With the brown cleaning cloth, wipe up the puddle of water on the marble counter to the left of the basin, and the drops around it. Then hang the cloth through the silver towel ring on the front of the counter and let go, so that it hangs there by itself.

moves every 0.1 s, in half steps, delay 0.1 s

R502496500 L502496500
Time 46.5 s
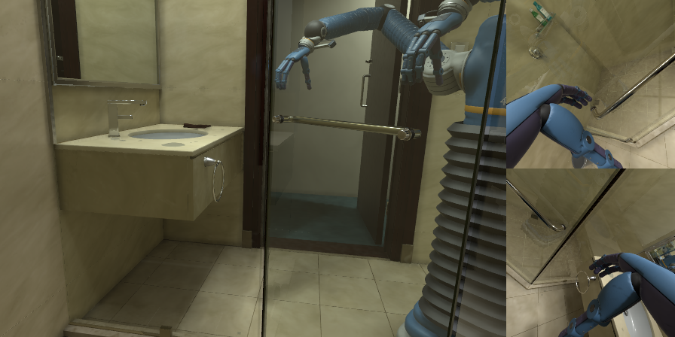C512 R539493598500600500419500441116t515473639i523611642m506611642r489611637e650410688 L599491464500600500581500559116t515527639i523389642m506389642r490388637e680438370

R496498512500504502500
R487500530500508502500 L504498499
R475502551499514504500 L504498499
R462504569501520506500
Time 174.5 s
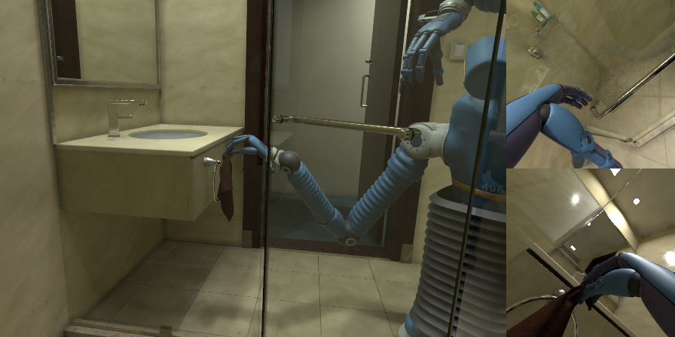C512 R476558585408534521467406508001t513531644i523547643m506549644r489542638e607648618 L599491464501600500581500559116t515527639i523389642m506389642r490388637e669475372

hold
hold
hold
hold
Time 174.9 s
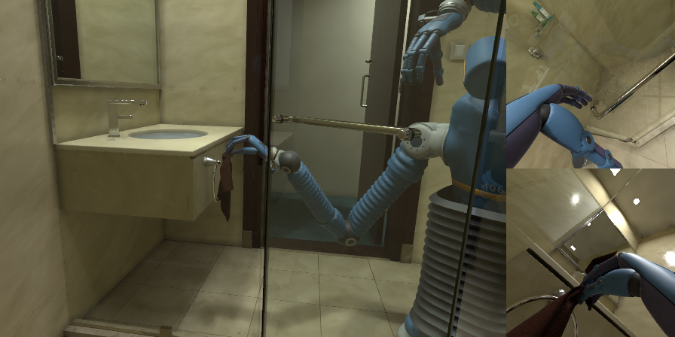C512 R476558585408534521467406508001t513531644i523547643m506549644r489542638e607648618 L599491464501600500581500559116t515527639i523389642m506389642r490388637e669475372

hold
hold
hold
hold
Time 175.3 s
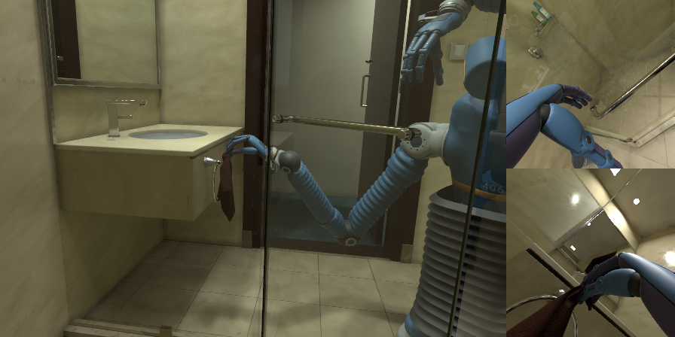C512 R476558585408534521467406508001t513531644i523547643m506549644r489542638e607648618 L599491464501600500581500559116t515527639i523389642m506389642r490388637e669475372

hold
hold
hold
hold
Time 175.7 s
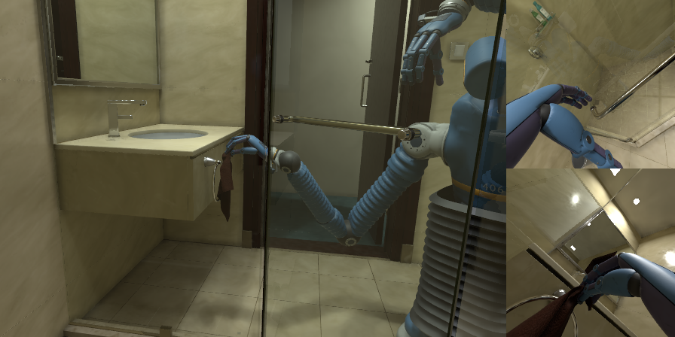C512 R476558585408534521467406508001t513531644i523547643m506549644r489542638e607648618 L599491464501600500581500559116t515527639i523389642m506389642r490388637e669475372

hold
hold
hold
hold
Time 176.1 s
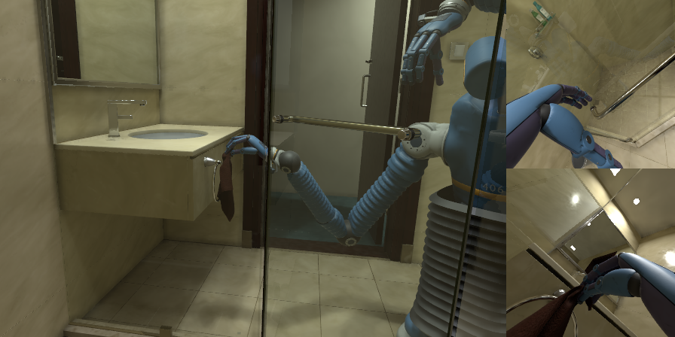C512 R476558585408534521467406508001t513531644i523547643m506549644r489542638e607648618 L599491464501600500581500559116t515527639i523389642m506389642r490388637e669475372

hold
hold
hold
hold
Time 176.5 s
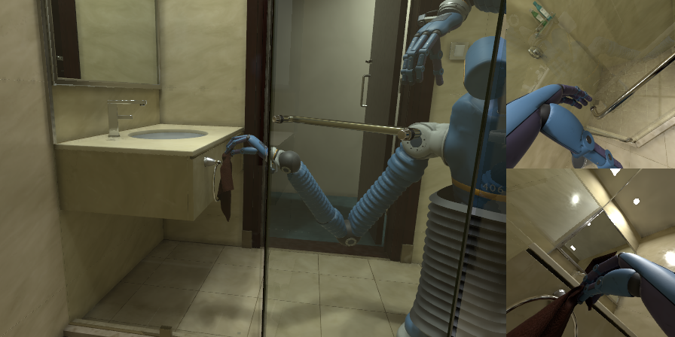C512 R476558585408534521467406508001t513531644i523547643m506549644r489542638e607648618 L599491464501600500581500559116t515527639i523389642m506389642r490388637e669475372

hold
hold
hold
hold
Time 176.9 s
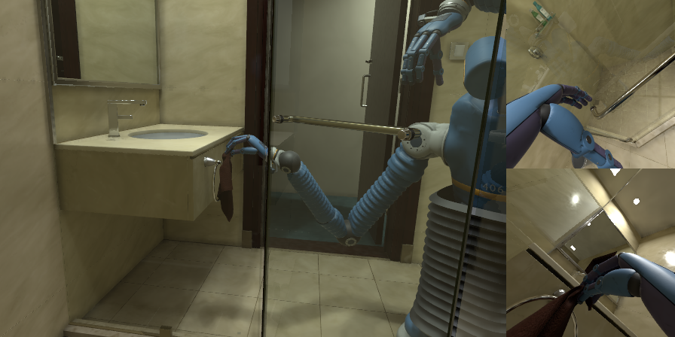C512 R476558585408534521467406508001t513531644i523547643m506549644r489542638e607648618 L599491464501600500581500559116t515527639i523389642m506389642r490388637e669475372

hold
hold
hold
hold
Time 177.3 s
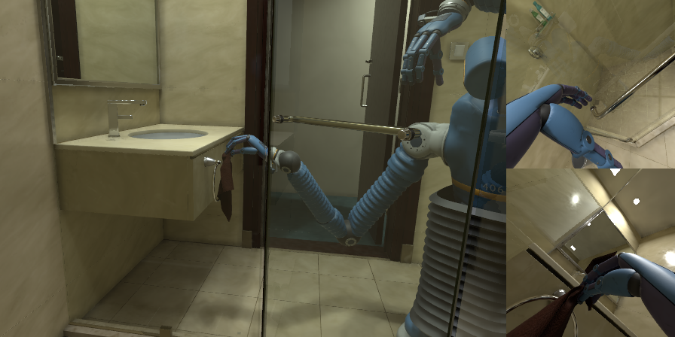C512 R476558585408534521467406508001t513531644i523547643m506549644r489542638e607648618 L599491464501600500581500559116t515527639i523389642m506389642r490388637e669475372

hold
hold
hold
hold
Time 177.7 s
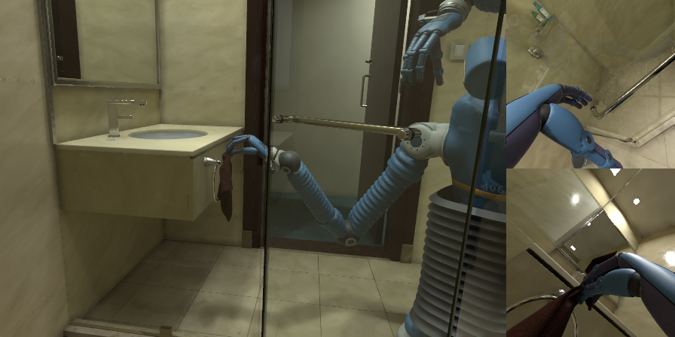C512 R476558585408534521467406508001t513531644i523547643m506549644r489542638e607648618 L599491464501600500581500559116t515527639i523389642m506389642r490388637e669475372

hold
hold
hold
hold
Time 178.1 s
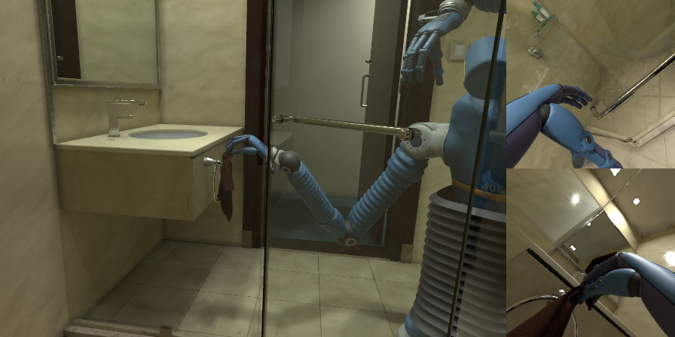C512 R476558585408534521467406508001t513531644i523547643m506549644r489542638e607648618 L599491464501600500581500559116t515527639i523389642m506389642r490388637e669475372

hold
hold
hold
hold
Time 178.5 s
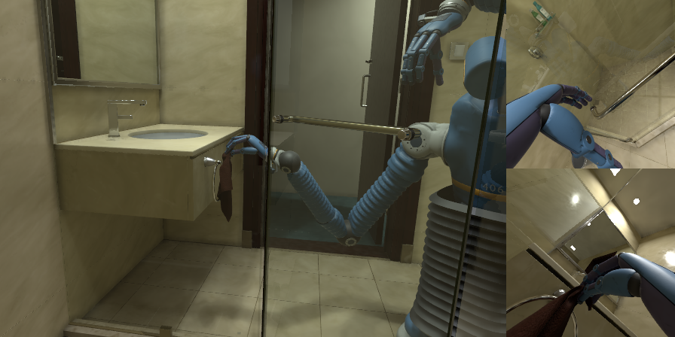C512 R476558585408534521467406508001t513531644i523547643m506549644r489542638e607648618 L599491464501600500581500559116t515527639i523389642m506389642r490388637e669475372

R502488500501500506500 L505494507500506502500e502498500
R504482499504498513500 L508492515499514504500e512488500
R506476499505498521500 L512490526499520506500e518482501
R506472499504498525500 L515490533499526506500e510490502
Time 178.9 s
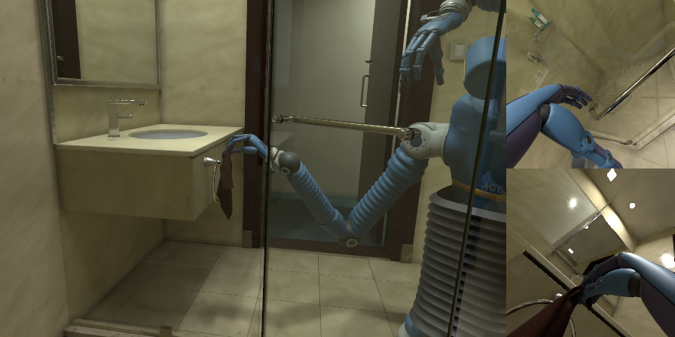C512 R476555585406528521473404506001t513531644i523547643m506549644r489542638e608649617 L600490467499600499585501553116t515527639i523389642m506389642r490388637e670473372

R504470499506498527500 L514492535499530508500
R504464501505498531500 L512490536499530508500
R506464501505498531500 L514490539499530508500
R506468499507496532500 L516490539499530508500
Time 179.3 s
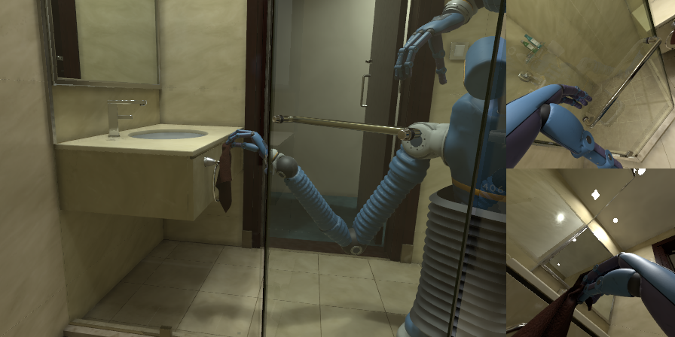C512 R477548585402507520493400502001t513531644i523547643m506549644r489542638e611654607 L602489474493600499594507534116t515527639i523389642m506389642r490388637e671472372

R506466499507496532500 L516490537499530508500
R504466499505498531500 L514490535499530508500
R502466500505498531500 L514490535499530508500
R502468498505498529500m500490495 L514490535499530506500
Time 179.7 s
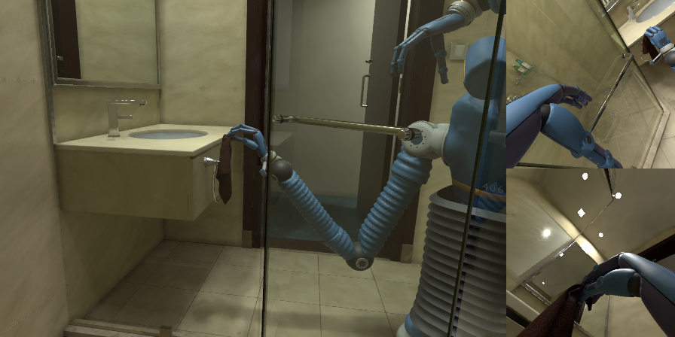C512 R478541585403484518516401498001t513531644i523547643m506549644r489542638e610659582 L604487482487599499598513512116t515527639i523389642m506389642r490388637e669474372

R504474499506498525500 L513490533499526506500
R504476499504498523500e470470363 L510492526501522504500e488516498
R504480501503498517500t503520498e474472400 L509494520501516504500
R504482501502498512500e481478434 L508494513499512504500
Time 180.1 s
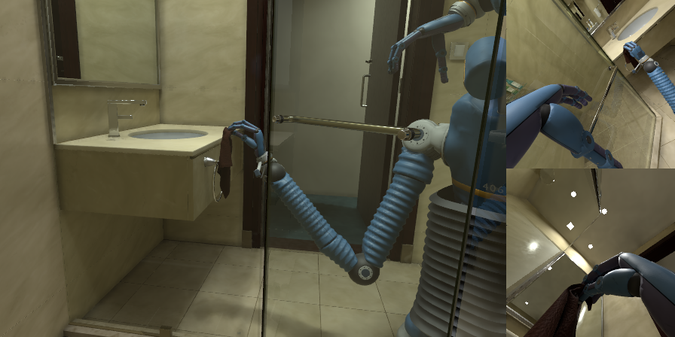C512 R478535584407466515534406494001t513532644i523547643m506549644r489542638e603654545 L606486489483599502598517493116t515527639i523389642m506389642r490388637e666477373

R504488501501500508500i497486494e491488466
R502492500e498494486 L504496503
Re501498492
hold
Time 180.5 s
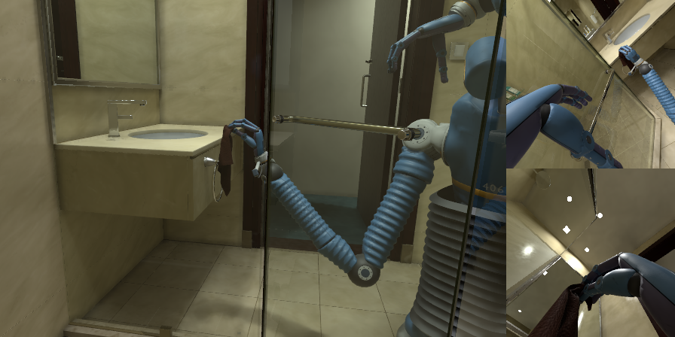C512 R478534584408463514537407494001t513531644i524546644m506549644r489542638e601653541 L607485490482598501598518490116t515527639i523389642m506389642r490388637e665477373

hold
hold
L504494499
R502494500 L506494499
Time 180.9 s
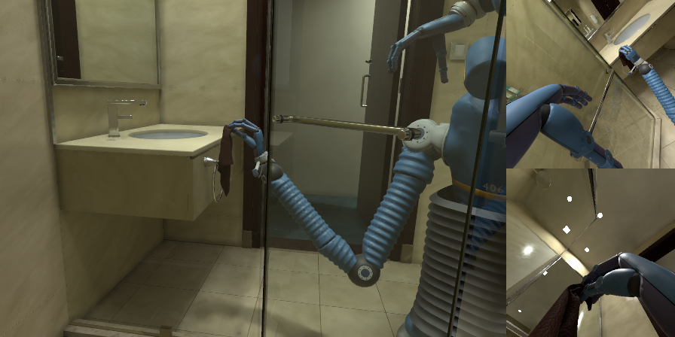C512 R478534584408463514537407494001t513531644i524546644m506549644r489542638e601652541 L607485490482598502598518490116t515527639i523389642m506389642r490388637e665477373

R502494500
R502494500
hold
hold
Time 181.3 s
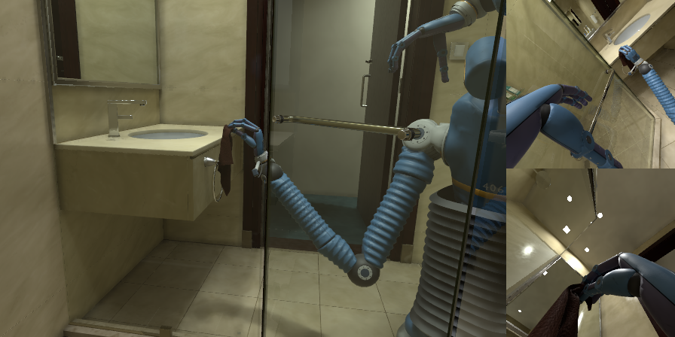C512 R478534585408463514537407494001t513531644i524546644m506549644r489542638e601652541 L607485490482598502598518490116t515527639i523389642m506389642r490388637e665477373

hold
hold
hold
hold
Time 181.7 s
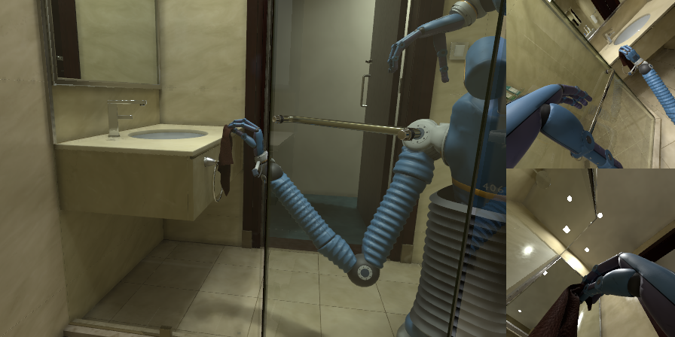C512 R478534585408463514537407494001t513531644i524546644m506549644r489542638e601652541 L607485490482598502598518490116t515527639i523389642m506389642r490388637e665477373

hold
hold
hold
hold
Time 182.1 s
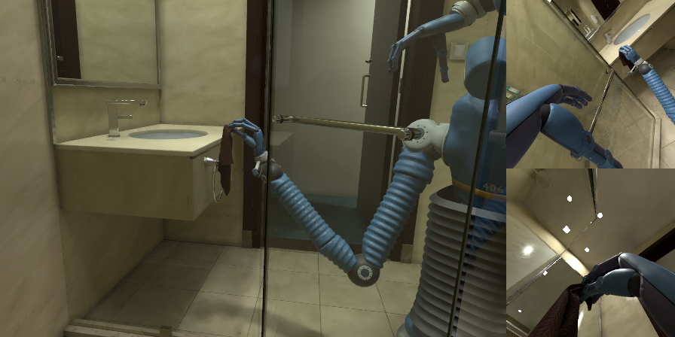C512 R478534585408463514537407494001t513531644i524546644m506549644r489542638e601652541 L607485490482598502598518490116t515527639i523389642m506389642r490388637e665477373

hold
hold
hold
R511494498502500512500
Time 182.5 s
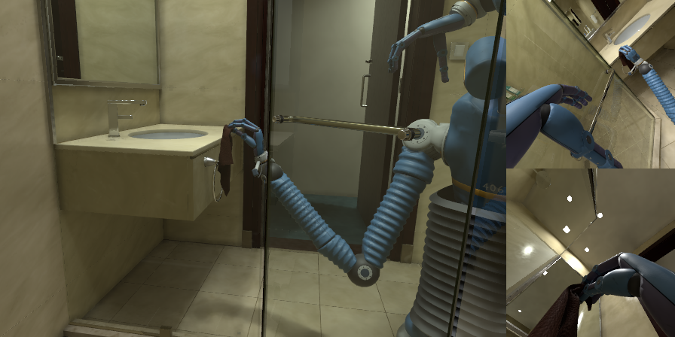C512 R478534585408463514537407494001t513531644i524546644m506549644r489542638e601652541 L607485490482598502598518490116t515527639i523389642m506389642r490388637e665477373

R525494494504500527500e493478430
R557492487505500533500e518494454
R587492486505500533500e543520495
R602490485505500531500e558532520
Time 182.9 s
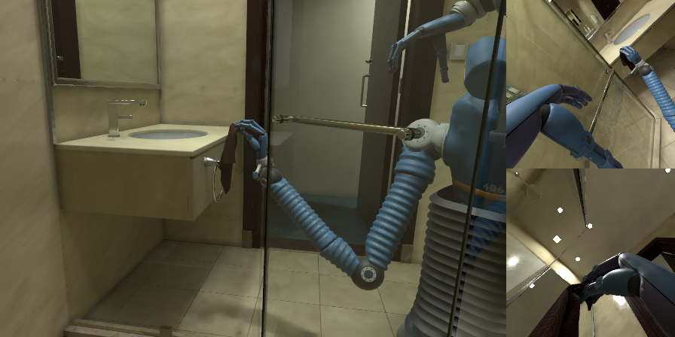C512 R487533583417446513553416491001t513532644i524546644m506549644r489542638e602650533 L607485490483598502598518490116t515527639i523389642m506389642r490388637e665477373

R596492486504500527500e558534532
R560492490503500519500e537520524
R523494496 L502496500
hold
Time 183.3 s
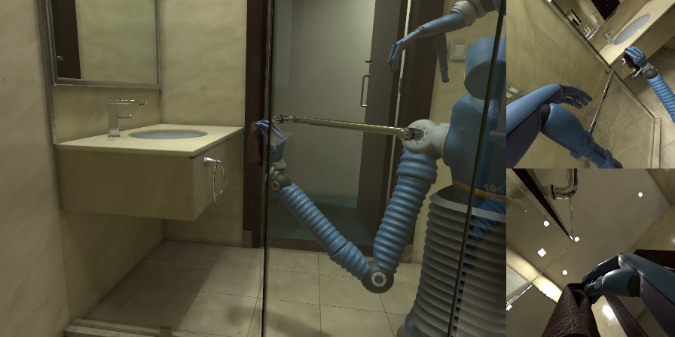C512 R503531580426433512566425489001t513532644i524546644m506549644r489542638e612656538 L607485490482598502598518490116t515527639i523389642m506389642r490388637e665477373

hold
hold
hold
hold
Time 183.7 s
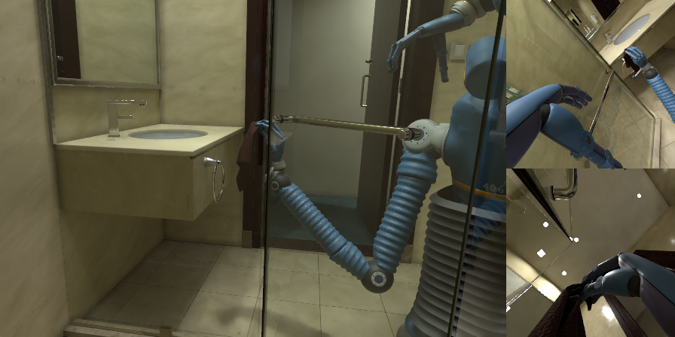C512 R503531580426433512566425489001t513532644i524546644m506549644r489542638e612656538 L607485490482598502598518490116t515527639i523389642m506389642r490388637e665477373

hold
hold
hold
hold
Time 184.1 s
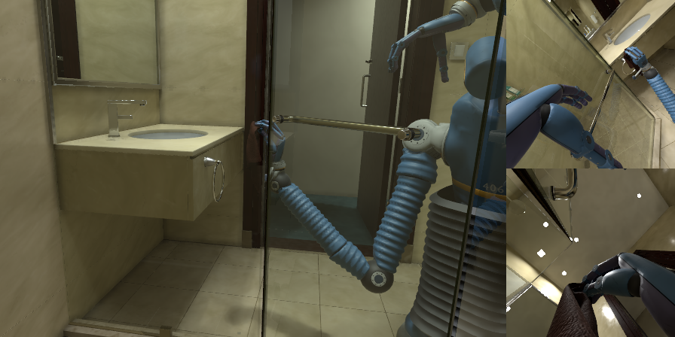C512 R503531580426433512566425489001t513532644i524546644m506549644r489542638e612656538 L607485490482598502598518490116t515527639i523389642m506389642r490388637e665477373

hold
hold
hold
hold
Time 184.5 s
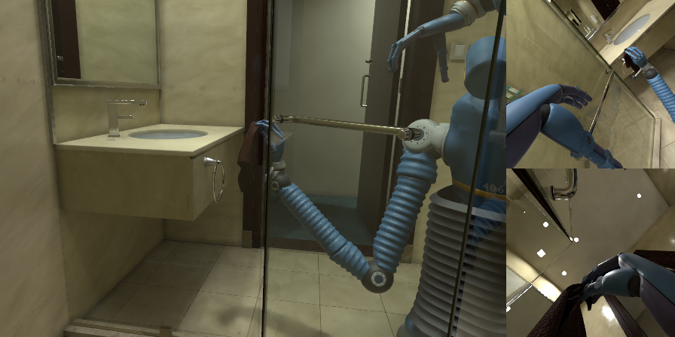C512 R503531580426433512566425489001t513532644i524546644m506549644r489542638e612656538 L607485490482598502598518490116t515527639i523389642m506389642r490388637e665477373

hold
hold
hold
hold
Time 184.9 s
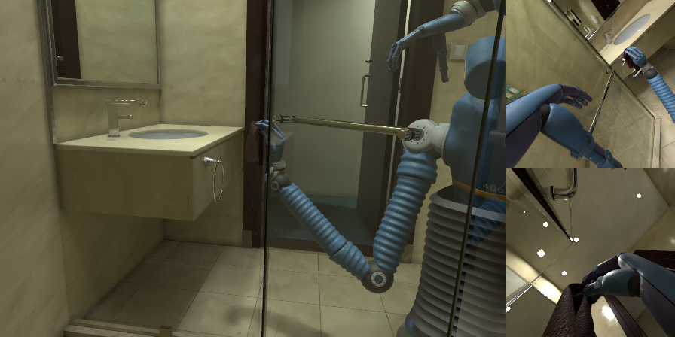C512 R503531580426433512566425489001t513532644i524546644m506549644r489542638e612656538 L607485490482598502598518490116t515527639i523389642m506389642r490388637e665477373

hold
hold
hold
hold
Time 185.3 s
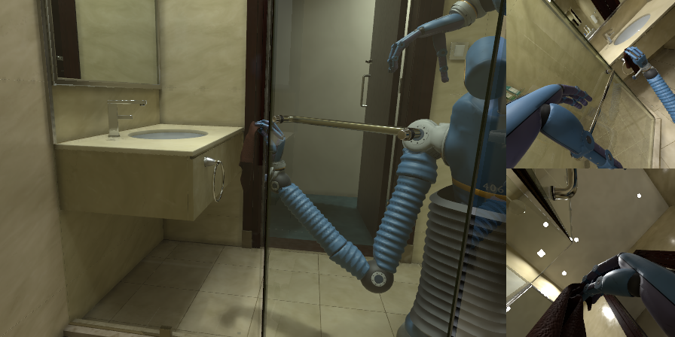C512 R503531580426433512566425489001t513532644i524546644m506549644r489542638e612656538 L607485490482598502598518490116t515527639i523389642m506389642r490388637e665477373

hold
hold
hold
hold
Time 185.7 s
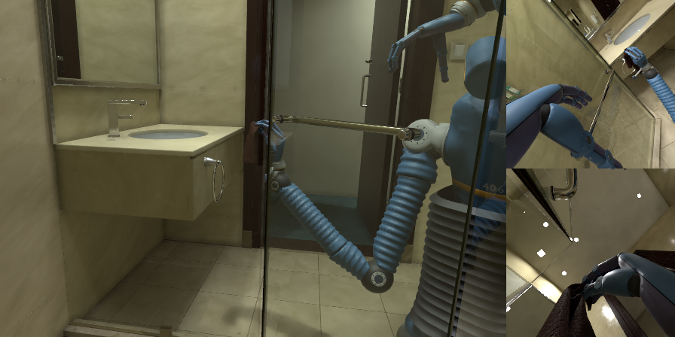C512 R503531580426433512566425489001t513532644i524546644m506549644r489542638e612656538 L607485490482598502598518490116t515527639i523389642m506389642r490388637e665477373

hold
hold
hold
hold
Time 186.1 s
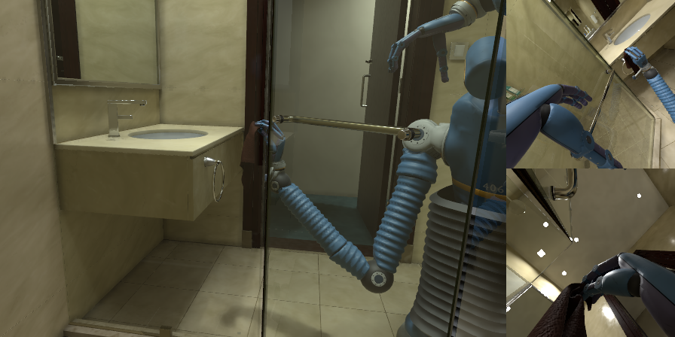C512 R503531580426433512566425489001t513532644i524546644m506549644r489542638e612656538 L607485490482598502598518490116t515527639i523389642m506389642r490388637e665477373

hold
hold
hold
hold
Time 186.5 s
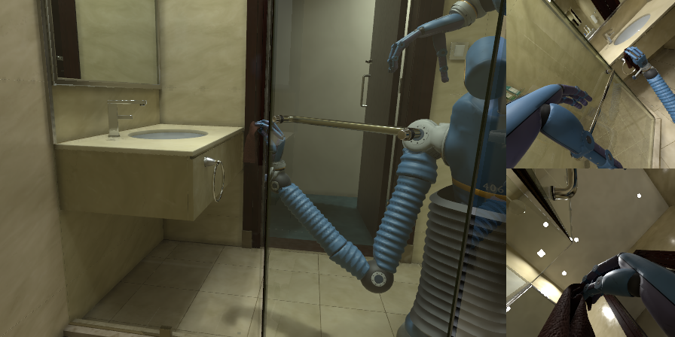C512 R503531580426433512566425489001t513532644i524546644m506549644r489542638e612656538 L607485490482598502598518490116t515527639i523389642m506389642r490388637e665477373

hold
hold
hold
hold
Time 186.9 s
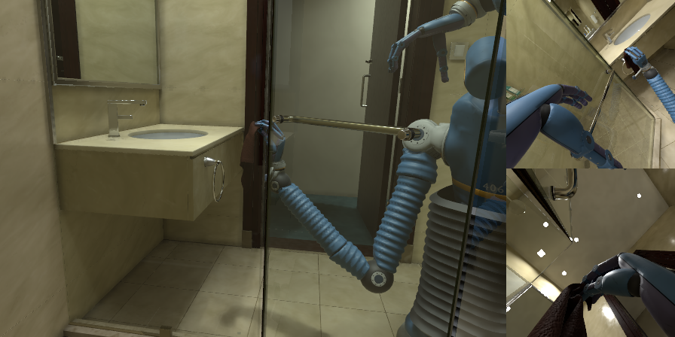C512 R503531580426433512566425489001t513532644i524546644m506549644r489542638e612656538 L607485490482598502598518490116t515527639i523389642m506389642r490388637e665477373

hold
hold
hold
hold
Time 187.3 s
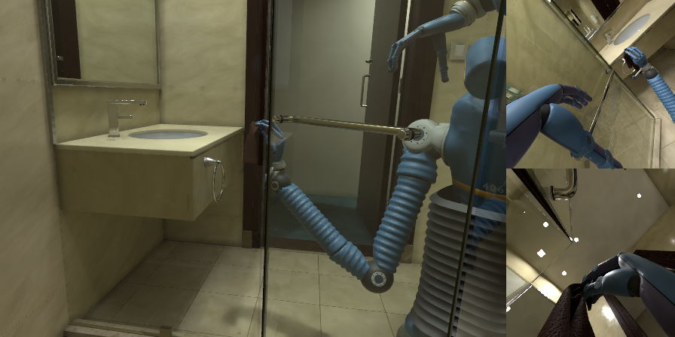C512 R503531580426433512566425489001t513532644i524546644m506549644r489542638e612656538 L607485490482598502598518490116t515527639i523389642m506389642r490388637e665477373

hold
hold
hold
hold
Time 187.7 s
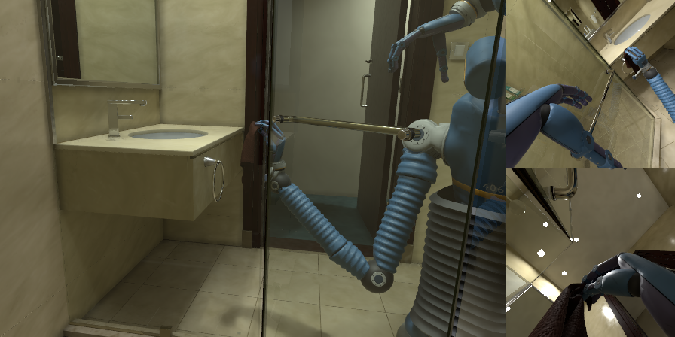C512 R503531580426433512566425489001t513532644i524546644m506549644r489542638e612656538 L607485490482598502598518490116t515527639i523389642m506389642r490388637e665477373

hold
hold
hold
hold
